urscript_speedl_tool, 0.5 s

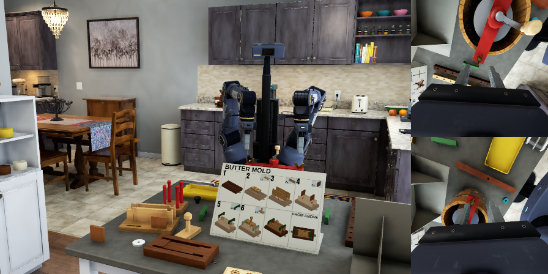R 191 371 1759, -2 100 0, -2 0 100, 44. L 417 362 1641, 0 100 0, 13 0 99, 44. Base. Camera 669, 0 18 98, 100 0 0

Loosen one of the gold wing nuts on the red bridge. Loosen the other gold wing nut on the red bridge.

speedl(in_tool([-0.028, -0.034, -0.013, -0.01, -0.02, 0.23]), a=5) # right
rq_move(153) # right
speedl(in_tool([0.000, 0.000, 0.000, 0.00, 0.00, 0.00]), a=5) # left
rq_move(154) # left
set_base([0.000, 0.000, 0.000])
